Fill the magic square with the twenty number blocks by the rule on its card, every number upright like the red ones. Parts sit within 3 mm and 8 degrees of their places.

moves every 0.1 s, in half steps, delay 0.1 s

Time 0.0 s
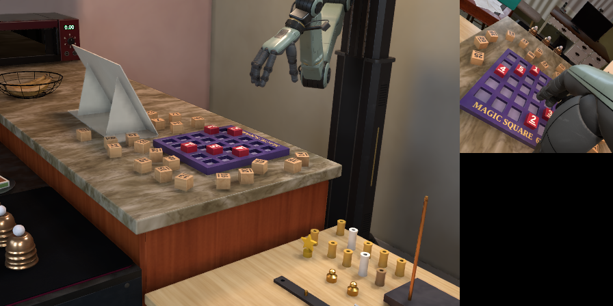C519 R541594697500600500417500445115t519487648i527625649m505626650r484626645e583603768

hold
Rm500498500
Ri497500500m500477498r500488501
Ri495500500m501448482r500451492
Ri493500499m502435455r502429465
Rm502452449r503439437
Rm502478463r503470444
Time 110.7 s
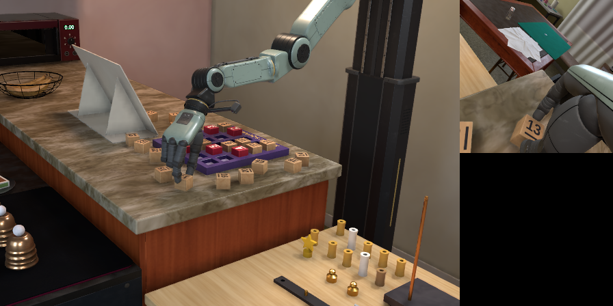C519 R473636592495600492451491413018t519531649i520584650m508552589r487549579e547569684

R500486500m500500496r500500496
R500472500t501507499i501492499
R500464500m500500496r500500497
R500474500m500500496r500500497
Rt500507498m500500496r500500497
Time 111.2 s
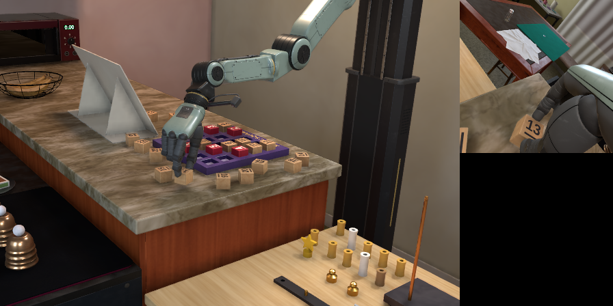C519 R473630592495600492451491413017t520532649i520583650m508552584r487549575e548570685

R500500500m500500496r500500497
Rm500500496r500501497
R500496502
R504490518500502500500
R511484535500506500500m500501499r499501498
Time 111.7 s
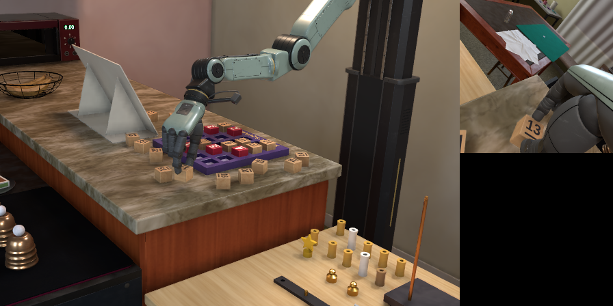C519 R473629592495600492451491413017t519532648i520583650m508552579r487550571e548570685

R518484554500510500500
R522484570500512500500
R525486579500512498500
R526486585502514498500
R527486593502516500500
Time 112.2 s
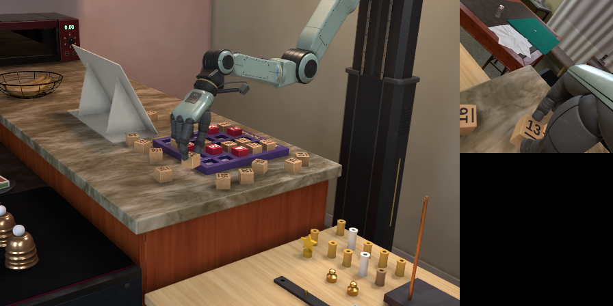C519 R478625610494600492443490419017t519532648i520583650m508553578r486550569e559587699

R533484602502516500500
R534482612502518498500
R535486616502520498500
R535492616502520498500
R536500614502518500500
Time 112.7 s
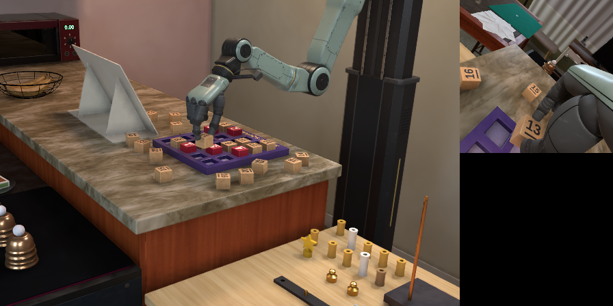C519 R487620640493600493429490430017t519532648i520583650m508553578r486550569e575599717

R534510610502518500500
R527522593502516498500
R522530568502512498500
R511536537
R502538514502502500500
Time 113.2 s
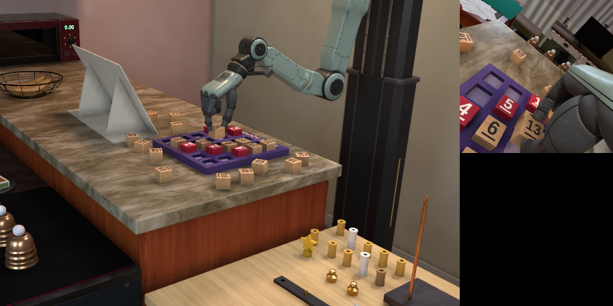C519 R494625664492600494420490440017t519532648i520583650m508553578r486550569e589604729

R500528502
Rt500503500i500497499
hold
Rt500502500
Rt500496501i500502501m500499512r501498511
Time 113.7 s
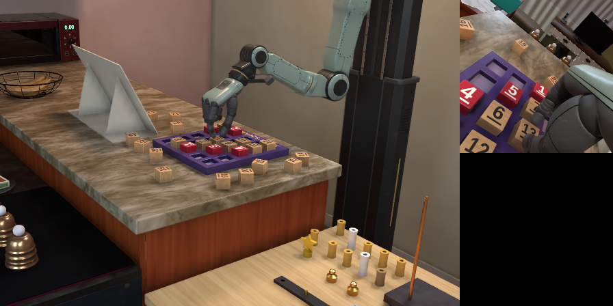C519 R494629665493600495420491441006t520539647i521576649m508553578r486550569e590604730

Rt500499501i500500501
Rt500501501i500500501
Ri500497501
Rt500504500i500497500
Rt499504500i500496500
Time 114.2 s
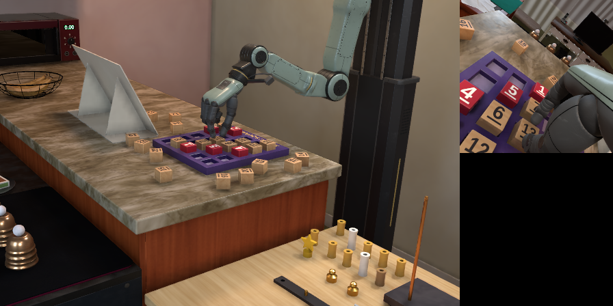C519 R494629665493600495420491441005t520540648i521575650m508552589r487548580e590604730

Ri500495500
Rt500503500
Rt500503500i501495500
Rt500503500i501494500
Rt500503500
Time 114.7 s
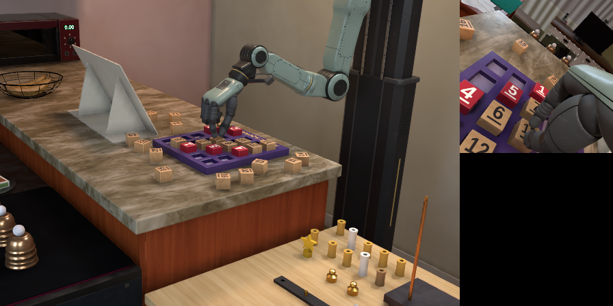C519 R494629665493600495420491441000t519545648i522569650m508552590r487548580e590604730

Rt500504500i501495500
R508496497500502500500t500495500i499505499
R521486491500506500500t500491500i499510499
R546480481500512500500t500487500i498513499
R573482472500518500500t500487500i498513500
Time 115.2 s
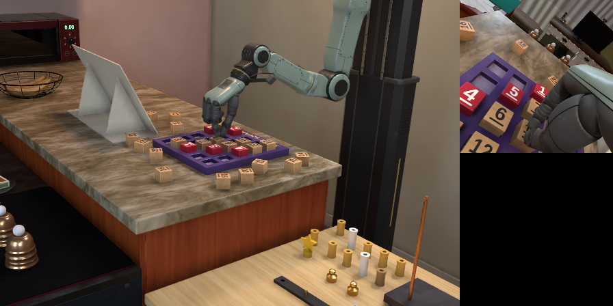C519 R497627663492600495418491443001t519541648i522571650m508552590r487548580e593605730

R588490465500522500500t500488500i498512500
R594496465500524500500t500490500i499510500
R594500465500526500500
R590502465500524498500t500496500
R590502463500524498500
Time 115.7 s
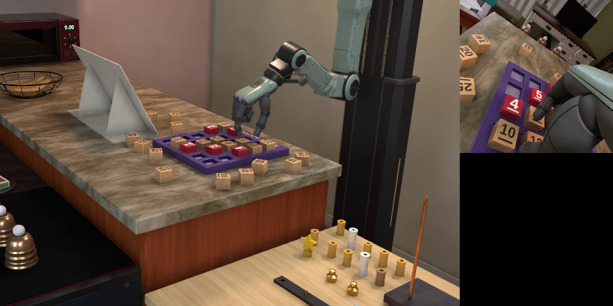C519 R522626654491600497408490463024t519526648i520586650m508552590r487548580e602606735

R592506463500524498500
R592512463500524498500
R592516463502524498500
R590518463501522496500
R570518470499518496500
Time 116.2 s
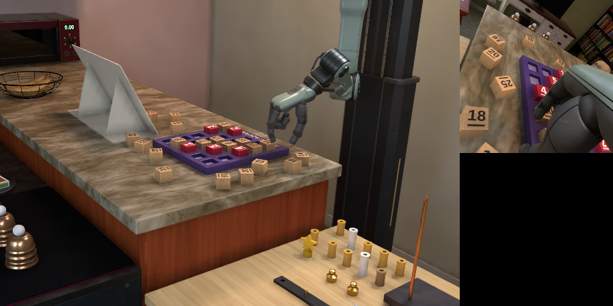C519 R547628645490599499402490485026t519525648i520587650m508552590r487548580e603605731

R546518481500512498500
R521512491
R506504497
R500502500
hold
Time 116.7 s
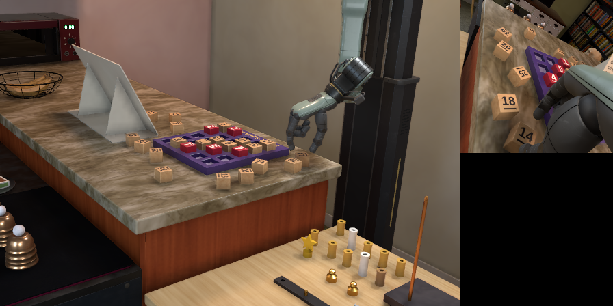C519 R556631641491600499401490493026t519525648i520587650m508552590r487548580e603605729

hold
hold
R500518500t500504500i500498500
R500536500500502498500t500506500i500496500
R500530500
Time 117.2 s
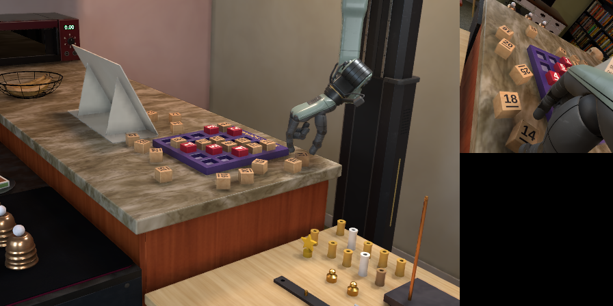C519 R556634641491600499401491493024t519526648i520586650m508552590r487548580e603605729

R500512500500500500500t500504500i500497500
R500502500t500504500i500496500
Rt500499500i499500500
Rt500503499i500496499m500500498r500500499
R500500500t501505499i501495499m500499496r500500496
R500494500i501494499
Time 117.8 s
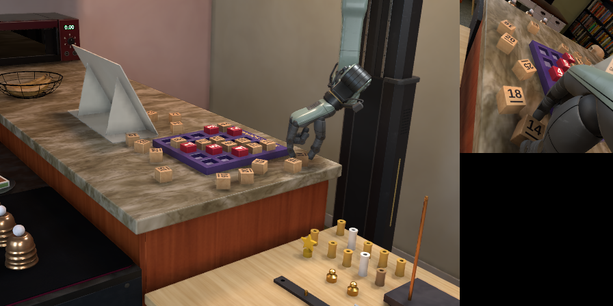C519 R556637641491600499401491493018t519531648i520583650m508552588r487549578e603605730

R500486500m500500496r500500496
R500472500t500505499m500500496r500500497
R500464500t500506499m500500496r500500497
R500474500m500500496r500500497
Rm500500496r500501497
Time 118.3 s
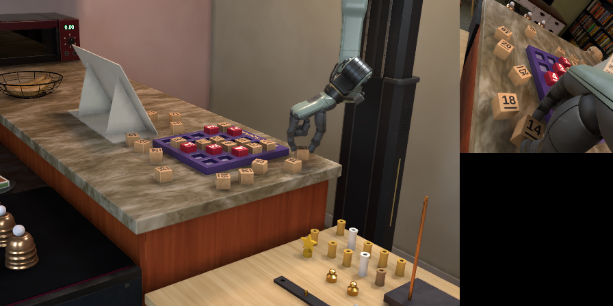C519 R556630641491600499401491493017t520531648i520582650m508552582r487549573e603605729

hold
Rm500501498r500501498
R498496500
R485480506500498500500r499501498
R465464511500494500500
R436462521500486500500
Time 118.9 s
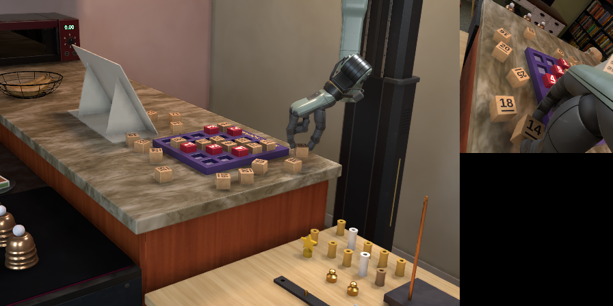C519 R553627642491600499401491492017t520531648i520582650m508553578r486550569e602605728

R411468531500482500500
R402480534500480500500
R400490534500480500500
R400498534498480502500
R400500532498480502500
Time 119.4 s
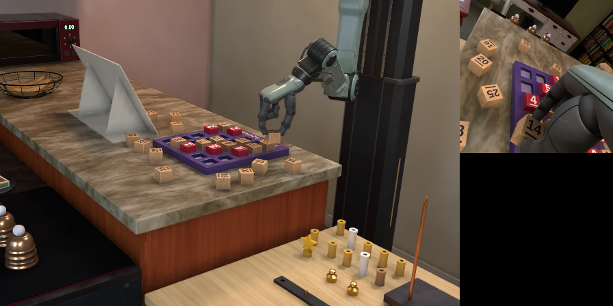C519 R532621649493600498403493476017t519531648i520582650m508553578r486551569e600605730

R400500532500480502500
R398500535500478502500
R394500535498478500500
R390500536498478500500
R390500536498478502500
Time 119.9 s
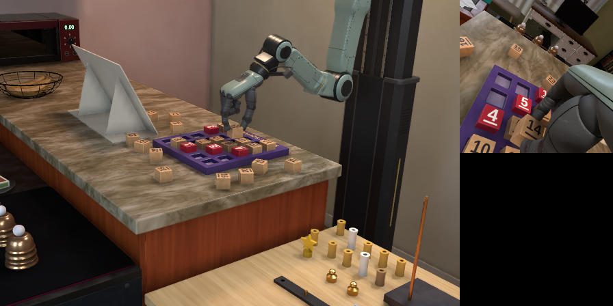C519 R501621659494600496411493455017t519531648i520582650m508553578r486551569e588604726

R394504535500480502500
R407512531500482502500
R429524524500486500500
R456534514498492500500
R482538504498496502500
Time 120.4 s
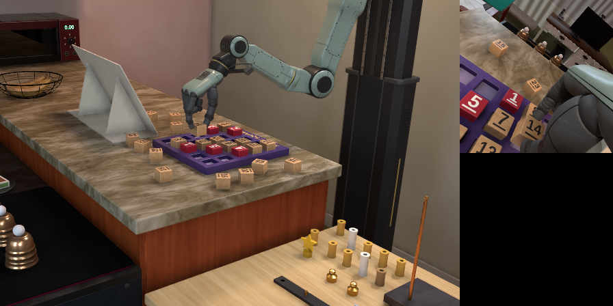C519 R478624667495600495419493441017t519531648i520582650m508553578r486551569e575600725

R498528500
R502514500
hold
hold
hold
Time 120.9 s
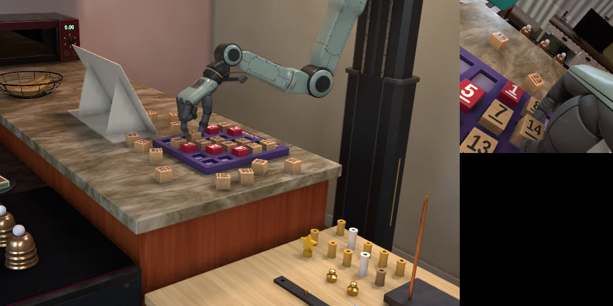C519 R475630668494600494420492440017t519531648i520582650m508553578r486551569e575601725

hold
R502502500502502500500
R502506500
R502510500
R500510500
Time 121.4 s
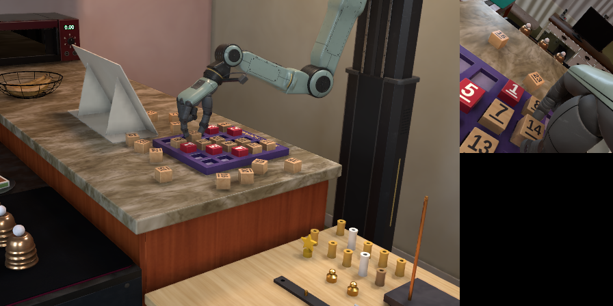C519 R475631667494600495420493441017t519531648i520582650m508553578r486551569e576601725

hold
R500502500
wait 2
R500500500t500504499i500496499
R500502500t500501500i500499500
Rt500499500i500501500
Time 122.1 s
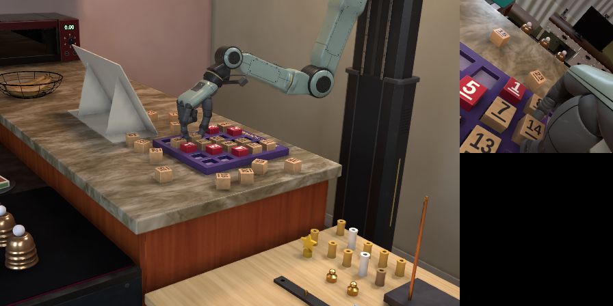C519 R475632667494600495420493441017t519531648i520583650m508553578r486551569e576601725

R502500502
Rt500499500i500501500
R502498502t500499500i500501500
R502494502t500497500i500503500
R500486498
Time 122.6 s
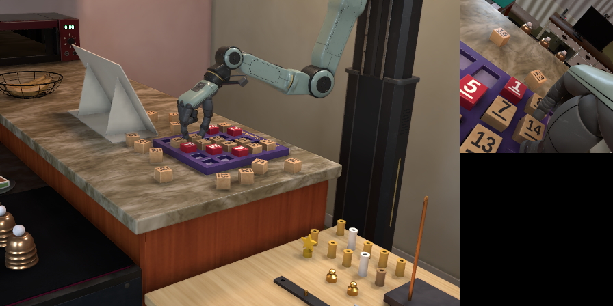C519 R476632668494600495420493441020t519530649i520585650m508553578r486551569e576601726

R497476490
R493468477t500497500m500499504r500499504
R485476448502502498500m500500507r500499506
R476488418502504498500m500500507r501498508
R472498399502506498500m500500507r501499506
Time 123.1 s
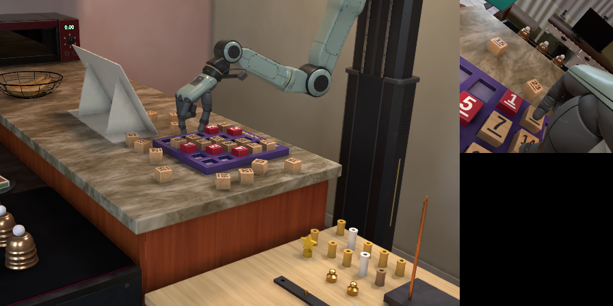C519 R474626660495600496419494442025t519525649i520587650m508552583r486549573e569598719

R469500391502506498500r500499505
R468500389502506498500m500500503r500500503
R471500391502506498500
R471504397502504498500
R472510405500504500500m500500501
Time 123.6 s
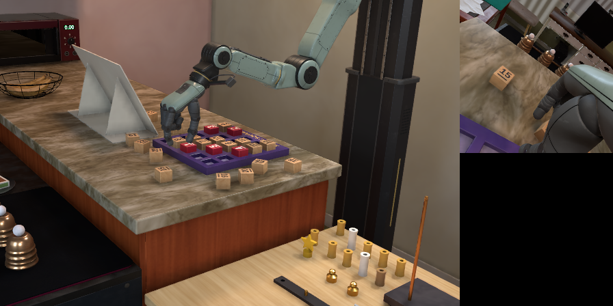C519 R466627633498600498416498446025t519525649i520587650m508552589r487548579e558588704

R476514417500504500500
R480512428500504500500
R481510434500504500500
R482510442500504500500
R485512454
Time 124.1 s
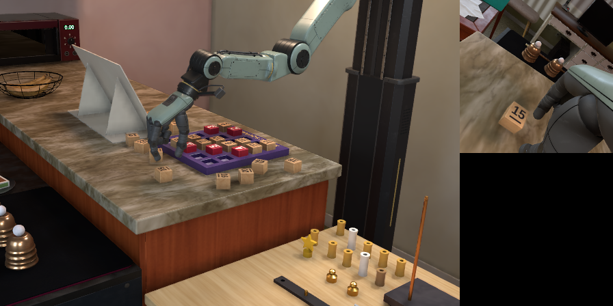C519 R460630611500600500414500449025t519525649i520587650m508552589r487548580e548572688

R492512471
R496508488
hold
hold
hold
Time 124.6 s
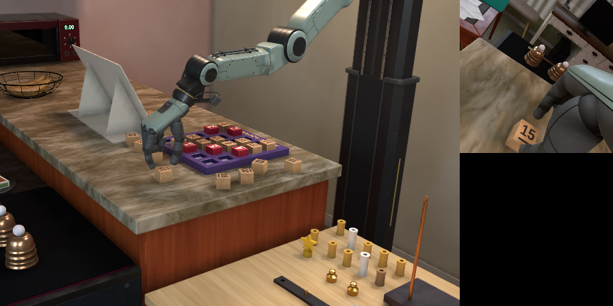C519 R458632604500600500414500449025t519525649i520587650m508552589r487548580e544564682

R500500500
R500502498t500502500i499499500
R500518500t501505500i500496500
R500534500t500505500
R500530500t500504500i500495500
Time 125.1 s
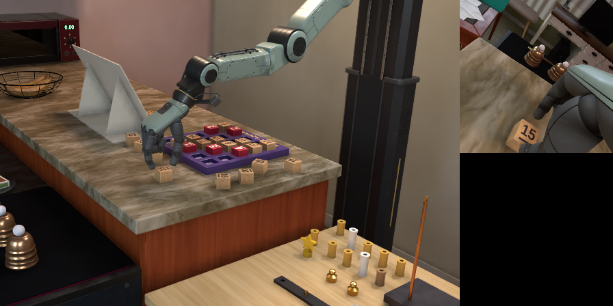C519 R458634604500600500414500449022t519528649i520586650m508552589r487548580e543563681

R500512500t500504500i500496500
R500502500t500499500i500495500
Rt500501500i500498500
Rt501505499i501495499m500500497r500500498
Rt501507499m500499496r500500496
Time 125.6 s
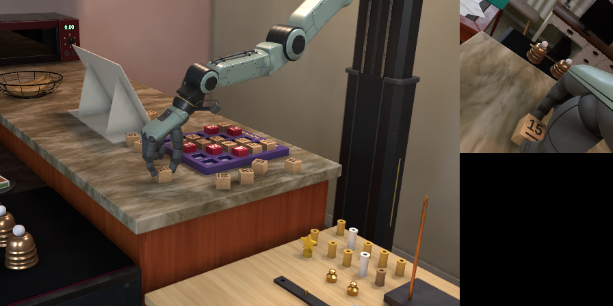C519 R458637604500600500414500449019t519529649i520582650m508552589r487548580e543562681

R500494500t501508499i501494499
R500486500m500500496r500500496
R500472500m500500496r500500497
R500464500t500506499m500500496r500500497
R500474500m500500496r500501497
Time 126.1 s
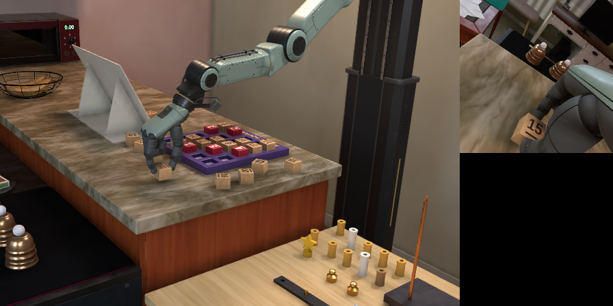C519 R458633604500600500414500450016t520531649i520582650m508552583r487549574e544564682

hold
Rm500501497r500501497
hold
R500498502
R501490518
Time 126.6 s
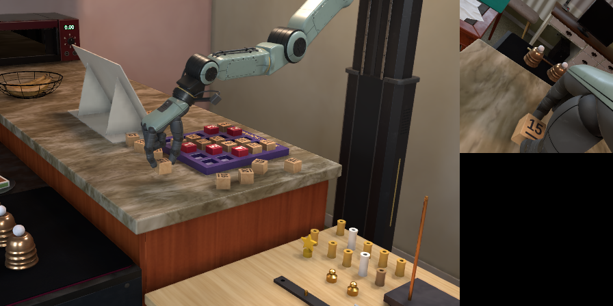C519 R458631604500600500414500449017t519531649i520582650m508552578r487550570e544565682

R499482538
R499482563500498500500m500501499r500501499
R498484583500496500500
R498484599500494498500
R496482614502494498500
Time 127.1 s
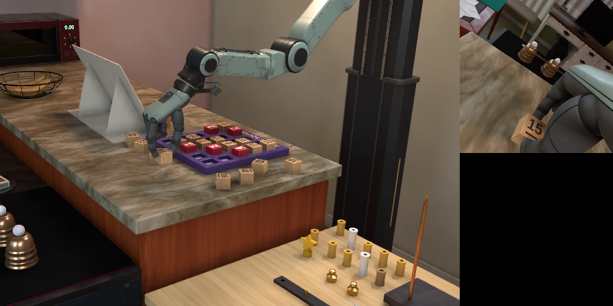C519 R458627617499600500414499448017t519531649i520582650m508553578r487551569e548575691

R497480626502494498500
R498480630502494498500
R496484630502492498500
R495492626502492498500
R498508611
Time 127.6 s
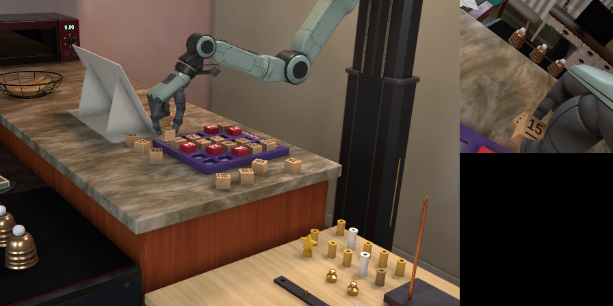C519 R457622650500600500418500443017t519531649i520582650m508553577r487551569e552587710

R498526587502496500500
R498536557
R499538524
R499532506500500498500
R500516500
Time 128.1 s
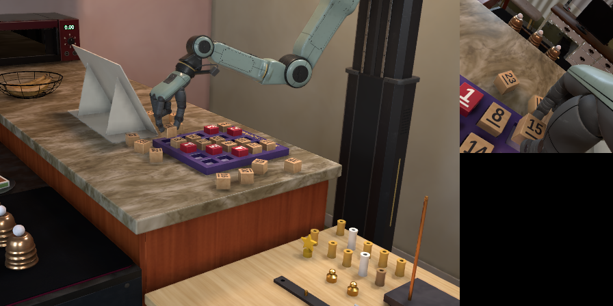C519 R456629670500600500420500440017t519531649i520582650m508553577r487551569e556592721

R500504500
hold
hold
R500500500502500502500
R500502500502502502500
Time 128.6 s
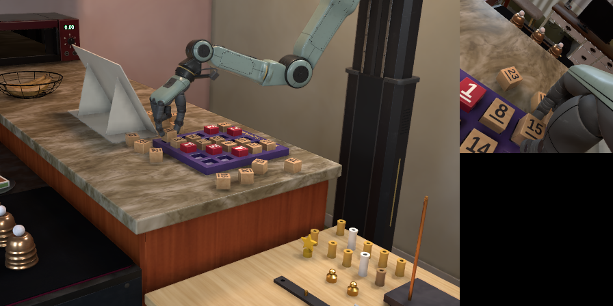C519 R456630670501600500420501440017t519531649i520582650m508553577r487551569e556592720

R500506500
R500510500
R500512500
R500512500
hold
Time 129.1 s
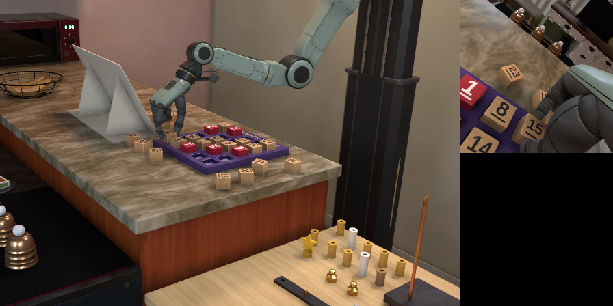C519 R456633670500600501419501441017t519531649i520582650m508553577r487551569e557592721

hold
hold
R500500500t501503499i500496499
R500502500t500501500i500499500
Rt500499500i500501500
hold
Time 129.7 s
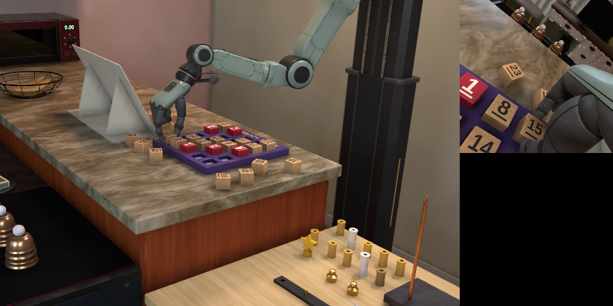C519 R456634670500600501419501441019t519530649i520583650m508553577r487551569e557592721

Rt500499500i500501500
R500498502t500499500i500501500
R500494500t500495500i500505500m500500501r500500501
R500488500i500504500m500499506r500498505
R502476498m500499508r500499506
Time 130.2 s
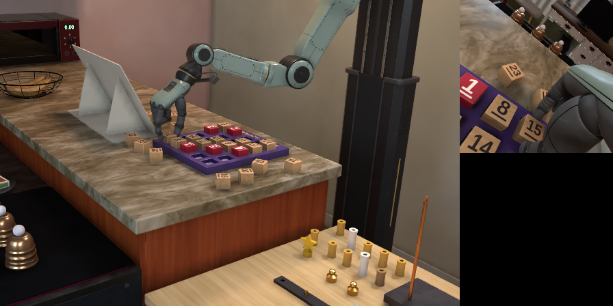C519 R456632670500600501419500441025t519526649i520587650m508553579r487550570e557592721

R505468491500496500500m499499509r500499507
R516470471500488500500r500499506
R529478447500480500500m500500504
R542488423500472500500i499499500r500499503
R550496408500466500500
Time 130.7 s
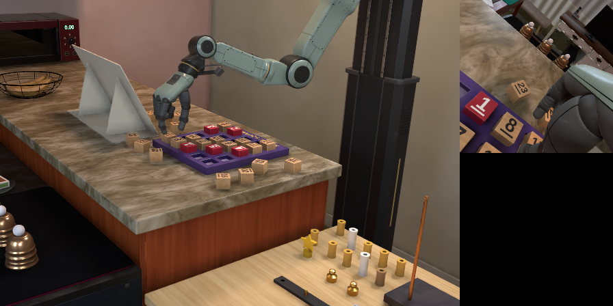C519 R462626659499600501429500430026t519525649i520588650m508552589r487548579e556591717

R555502401500462498500r500500501
R555502401500462498500
R555502401500462498500
R555504401498462500500
R555508401498464500500
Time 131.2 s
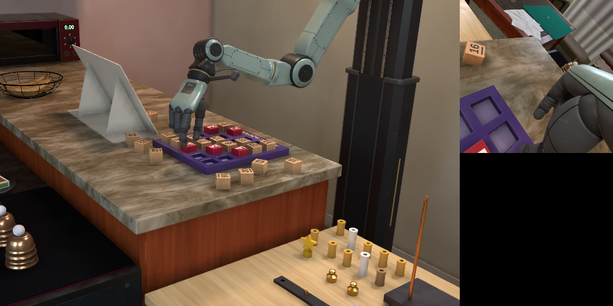C519 R477627632499600501458501409026t519525649i519588650m508552589r487548580e556588707

R553508402498464498500
R553508402498462498500
R553508404498462498500
R553510406498464498500
R548508412498468500500
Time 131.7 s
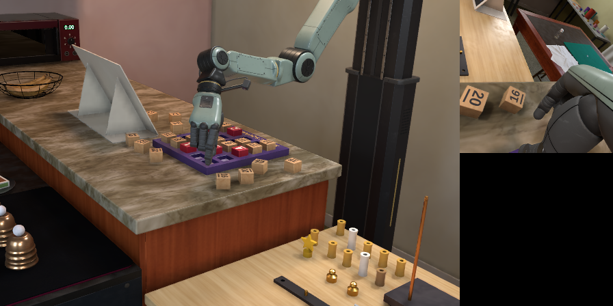C519 R491629608500600501489501401026t519525649i519588650m508552589r487548580e554582696

R537508434498476500500
R522508458498484500500
R510504482
R501500496
hold
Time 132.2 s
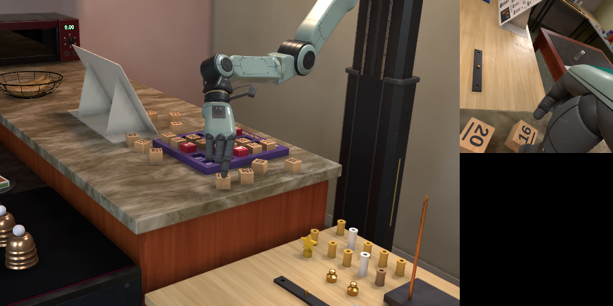C519 R498631595500600501505501400026t519525649i519588650m508552589r487548580e552574686

hold
R498520500t500502500i500496500
R498538500500498500500t500506500i501493500
R500530502i501493500
R500510500t500505500i501493500
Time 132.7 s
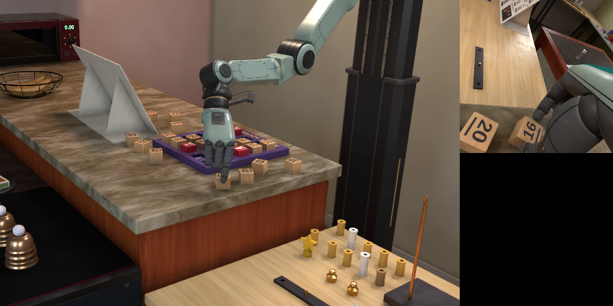C519 R498636595500600500506500400019t519529649i520582651m508552589r487548580e552574686

Rt500501500i500497500
Rt501504499i501494498m500500499r500500499
R500504500t501507499i501492498m500500496r500500496
R500502500t501507498i501493498
R500494500t501508499i501492499m500500496r500500496
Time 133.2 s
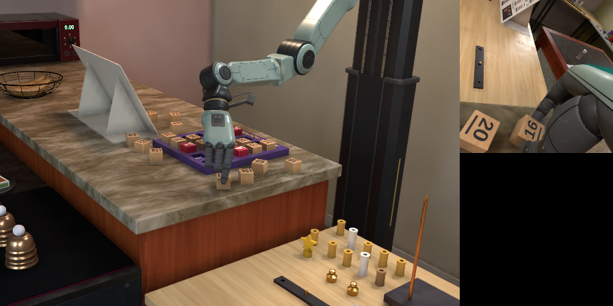C519 R498636595500600500506500400018t520529649i520580650m508552586r487548577e552574686

R500486500m500500496r500500497
R500472500m500500496r500500497
R500464500m500500496r500500497
R500474500t500508498m500500496r500501497
hold
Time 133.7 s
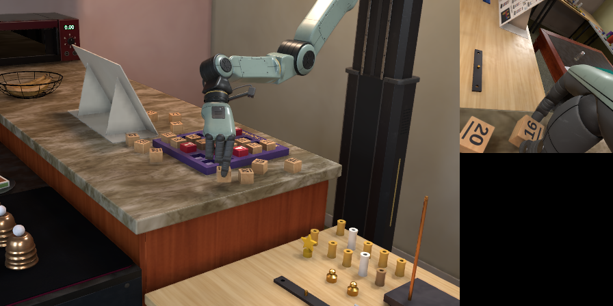C519 R498630595500600500506500400018t520529649i520580651m509552581r487548572e552574686

Rm500501498r500501498
hold
R498498502500502500500r500502498
R495492511500510500500
R493488523500520500500
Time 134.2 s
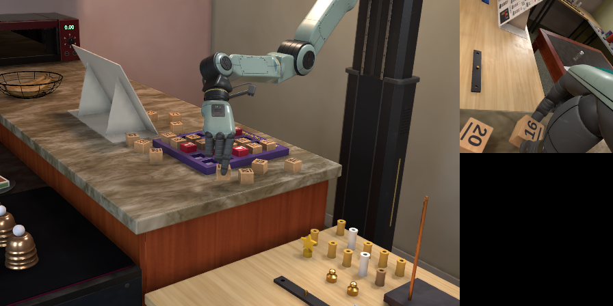C519 R497629596500600500503500400018t519530649i520580651m509553578r487551569e553575687

R485486540500534500500
R480486557500548500500
R477486566500558500500
R475486568500562500500
R476486570500562500500
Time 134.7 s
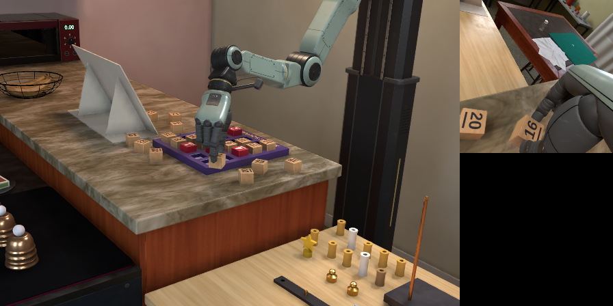C519 R493626609500600500464500407018t519530649i520580651m509553578r487551569e559585696

R476488570502562500500
R473488568502560500500
R473486568502560502500
R476486570502562502500
R475488568502562500500
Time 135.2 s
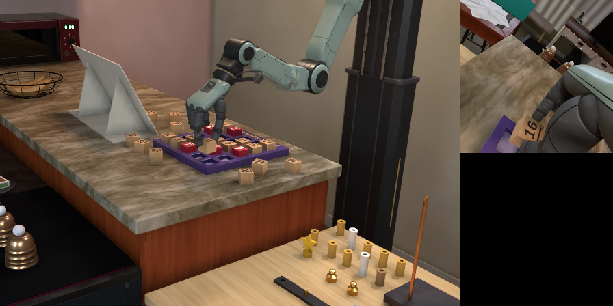C519 R486622628500600499418499442018t519530649i520580651m509553578r487551569e567593704

R473492568502562500500
R473496568502562502500
R473500568502562500500
R474500570502562500500
R474500570504562499500t502507499
